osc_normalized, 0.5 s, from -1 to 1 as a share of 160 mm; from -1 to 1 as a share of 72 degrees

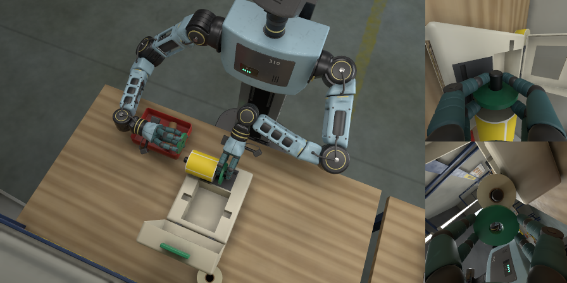R 411 -181 163, 0 100 -1, -58 -1 -82, 65, tips 18 -40 131, 19 41 131, -19 39 131, -19 -39 131. L 446 3 139, 74 -5 -67, 67 -2 74, 14, tips 19 15 130, 19 -16 129, -19 -16 130, -19 15 130. Base. Camera 864 110 1315, -39 -15 -91, -38 92 2

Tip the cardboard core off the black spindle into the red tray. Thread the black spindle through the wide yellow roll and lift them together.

[0.144, 0.043, -0.113, 0.004, 0.002, 0.014, 0.11, 0.000, 0.000, 0.000, 0.000, 0.000, 0.000, 0.000, 0.000, 0.000, 0.000, 0.000, 0.000, 0.000, 0.000, 0.000, 0.000, 0.000, 0.000, 1.00, 0.000, 0.000, 0.000, 0.000, 0.000, 0.000, 0.000, -0.003, 0.008, 0.000, -0.007, -0.005, 0.000, 0.000, 0.000]
